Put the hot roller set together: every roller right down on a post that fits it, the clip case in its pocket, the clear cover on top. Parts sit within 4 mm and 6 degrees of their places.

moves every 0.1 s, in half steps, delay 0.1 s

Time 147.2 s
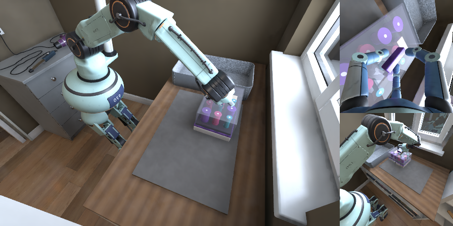C547 R560618385537570561591460491044t500472645i528516646m474515646e473537392

R497442503t500492501
R489420504t500499500
R469416509t500503499
R441432519
R424448524
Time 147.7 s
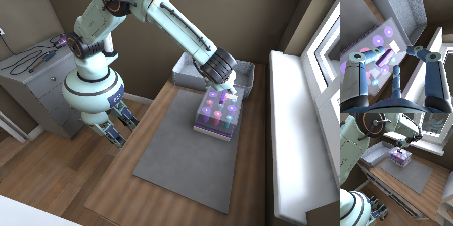C547 R553599387537570561591459491053t500465647i530517646m470517647e465522397

R418458526
R428468525
R447478518
R468488511
hold
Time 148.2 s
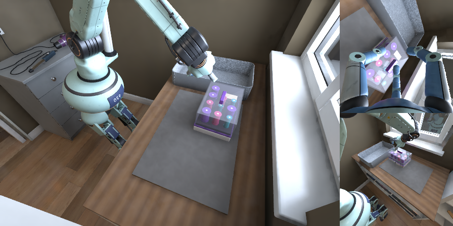C547 R536591393538570561591459491053t500465646i530517646m470517647e453508403

hold
hold
R500500500
hold
hold
